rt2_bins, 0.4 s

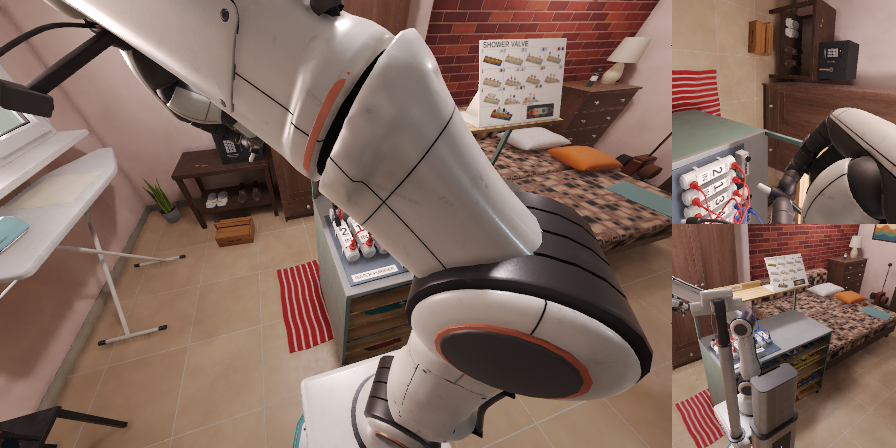R 425 165 1374, 5 -72 -69, 86 38 -33, 0, tips 25 51 154, 26 79 157, 9 64 89, -14 61 79, -32 60 72. Base. Head -15 43. Camera 20 136 1542, 71 -19 -68, -26 -97 0

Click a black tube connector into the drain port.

0 170 148 81 115 125 112 255 129 136 122 129 121 122 128 128 128 128 128 128 128 128 128 128 128 128 128 128
